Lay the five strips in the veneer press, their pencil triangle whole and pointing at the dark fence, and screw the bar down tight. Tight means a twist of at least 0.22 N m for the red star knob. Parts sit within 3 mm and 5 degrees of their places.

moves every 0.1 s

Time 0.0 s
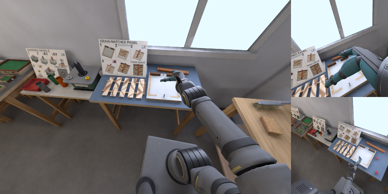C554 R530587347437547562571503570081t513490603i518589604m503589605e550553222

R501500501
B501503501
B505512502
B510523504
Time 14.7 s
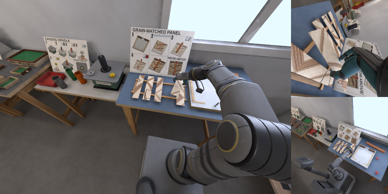C553 R555604357517592536412498547025t513513605i513565605m505537553e549541258

R528499504500524501500
R528499504500524501500
R528499504500524501500
R528499505499524501500
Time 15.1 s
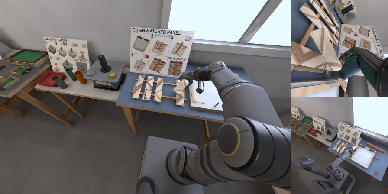C553 R565604358525592530428497569025t513513605i513565605m505537553e548541257

R528499505499523501500
R529499506500523501500
R531500507500523501500
R533500509500524501500
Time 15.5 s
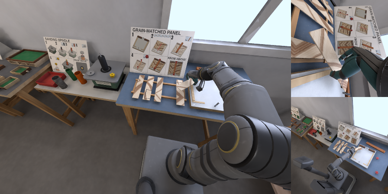C553 R575604360531593522448497586025t513513605i513565605m505537553e549541257

R536499511499524501500
R538499513499524501500
R541499515500524501500
R543500517500524502500
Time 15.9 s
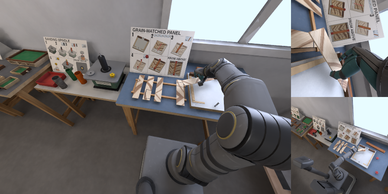C553 R587603364534593512474497596025t513513605i513565605m505537553e551542263

R545500518500524502500
R546500519500524502500
R545501519500523501500
R542505518500522501500
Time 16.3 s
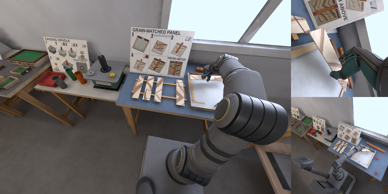C553 R602604370533594502500498600025t513513605i513565605m505537553e555544272

R536514514499519501500
R529522510500515501500
R518523506500510500500
R509519503
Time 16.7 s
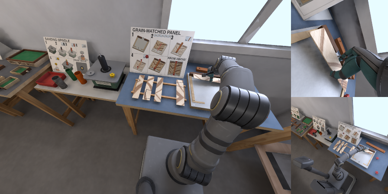C553 R611616371532595496517498599025t513513605i513565605m505537553e557555280

R503512501
hold
hold
hold
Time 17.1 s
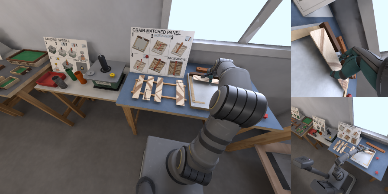C553 R611619372533594496518498598025t513513605i513565605m505537553e557556281

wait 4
R500503500
R500506500
R501507500
R503506500
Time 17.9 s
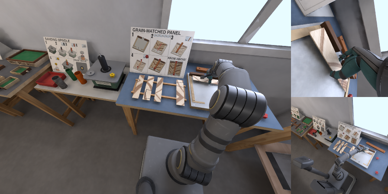C553 R611621372533594496518498598025t513513605i513565605m505537553e557556281

R504504500
R504502500t501510499i501490499
R503501500t500503500i500497500
R502500500500501500500t500499500i500501500
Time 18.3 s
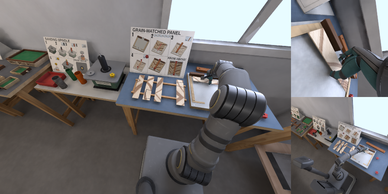C553 R612622372532594496518498598026t513513605i513565606m505537553e558556282

Rt500499500i500501500
Rt500498500i500502500
Rt500498500i500502500
Rt500495500i500505500m500500502
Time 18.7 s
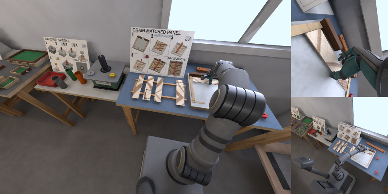C553 R613622372533594496519498598029t513511605i513568606m505537553e558556282

Rm500499505
Rm500500505
Rm500500505
Rm500500505
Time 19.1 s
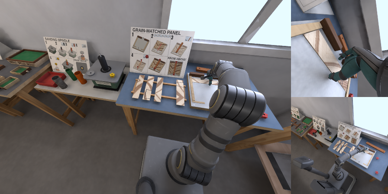C553 R613622372533594496519498598035t513507605i513572606m505537558e558556282

hold
Rm500500503
hold
Rm500500501
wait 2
R500487498500497500500t500502500i500498500
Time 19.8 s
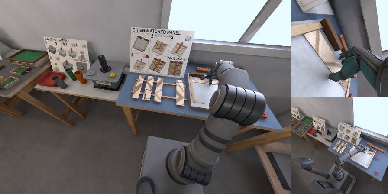C553 R613622372533594496519498598035t513507605i513572606m505537562e558556282

R499473497500493500500t500506500i500494500m500500499
R495462494500487499500t500502500i500499500m501500500
R489459491500483499500t500499500i500501500m500500501
R473467489501482499500m500500501
